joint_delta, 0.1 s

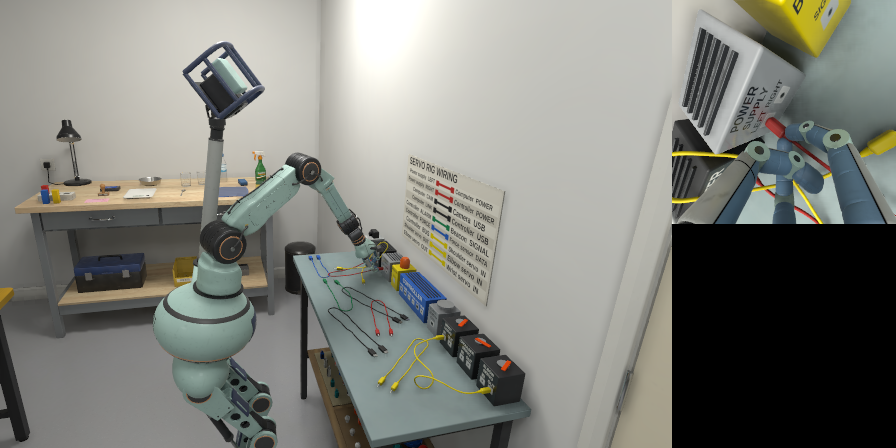R joints -25 42 94 -72 18 -89, 604 227 41, 55 -2 -83, -83 0 -55, 16, tips 0 28 100, 9 5 143, -8 6 143. Torso joints 266. Base. Camera -11 -1343 795, 25 92 -32, 97 -25 3

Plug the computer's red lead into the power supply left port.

R501505494488498511497t500500500i484492490m516490489 B500500500
